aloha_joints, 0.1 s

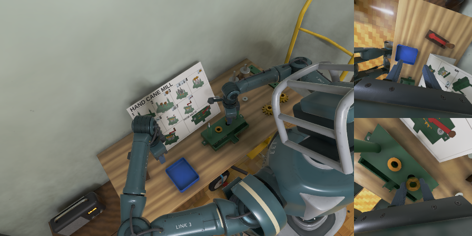R joints 78 27 -88 99 78 -88 16, 439 -71 71, 0 -1 -100, 84 -55 0, 34. L joints 110 69 -93 111 -78 103 -46, 399 330 256, 0 0 -100, 100 3 0, 52. Torso joints 378. Base. Camera -23 404 1053, 53 -23 -82, -57 -81 -14
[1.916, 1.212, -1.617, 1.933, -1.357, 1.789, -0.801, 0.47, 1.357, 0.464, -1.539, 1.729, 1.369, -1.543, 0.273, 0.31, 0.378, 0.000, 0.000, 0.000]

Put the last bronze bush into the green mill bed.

[1.916, 1.212, -1.617, 1.933, -1.357, 1.789, -0.801, 0.47, 1.354, 0.459, -1.541, 1.723, 1.365, -1.540, 0.274, 0.00, 0.378, 0.000, 0.000, 0.000]
